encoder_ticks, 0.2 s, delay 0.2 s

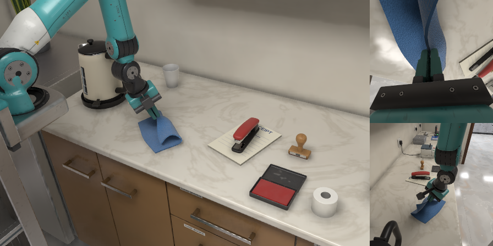R joints 16 52 133 6 -26 109, 579 -228 87, 31 -19 -93, 78 -52 36, 3. Torso joints 788. Camera -238 -957 786, 66 49 -57, 55 -83 -7
2233,2641,3564,2115,1756,3285,3,788

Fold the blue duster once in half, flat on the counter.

2151,2772,3625,2246,1484,3470,6,788
